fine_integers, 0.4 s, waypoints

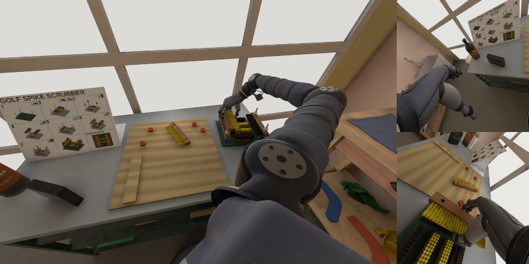R 333 -648 132, 0 0 -100, 74 68 0, 59, tips 15 10 124, 24 83 126, 6 83 125, -10 42 56, -22 42 51. L 401 303 462, 0 0 -100, -100 0 0, 96, tips 15 12 123, 21 -106 124, 4 -106 125, -13 -107 122, -28 -104 102. Base. Head -52 44. Camera 100 -65 604, 44 -57 -70, -79 -61 0
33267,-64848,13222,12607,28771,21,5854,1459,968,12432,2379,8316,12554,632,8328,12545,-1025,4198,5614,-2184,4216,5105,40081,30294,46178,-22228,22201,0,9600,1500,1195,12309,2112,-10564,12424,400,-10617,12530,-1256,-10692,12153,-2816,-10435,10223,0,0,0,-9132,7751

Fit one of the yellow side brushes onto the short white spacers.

33193,-64745,12626,12604,28772,24,4363,1614,2769,12237,2266,7409,12426,601,7399,12404,-1047,4220,5606,-2113,4130,5150,40074,30345,46168,-22231,22202,-10,9600,1499,1195,12310,2112,-10563,12425,400,-10616,12531,-1257,-10692,12153,-2817,-10435,10223,0,0,-4,-9126,7752
